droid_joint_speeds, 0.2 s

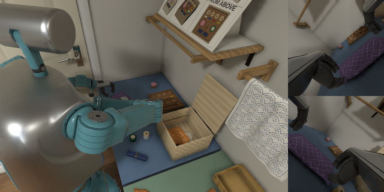R joints 74 6 -110 109 13 -110 120, 429 -3 59, 30 -7 -95, 93 -22 31, 27, tips 15 26 124, 21 68 126, 4 68 125. L joints 16 44 -37 125 4 -57 45, 472 185 58, 29 -7 -95, -93 21 -30, 28, tips 15 -26 124, 21 -68 125, 4 -68 125. Torso joints 276. Base. Camera -71 -524 807, 59 46 -67, 62 -78 2

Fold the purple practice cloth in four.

[0.04, 0.04, -0.01, 0.04, -0.01, 0.08, -0.05, 0.70, 0.000, 0.000, 0.000, 0.000, 0.005, 0.000, 0.000, 0.005, 0.000, 0.03, 0.01, 0.01, 0.01, 0.04, -0.02, -0.01, 0.71, 0.000, 0.000, 0.000, 0.000, 0.000, 0.000, 0.000, 0.000, 0.000, 0.000, 0.000, 0.000, 0.00]
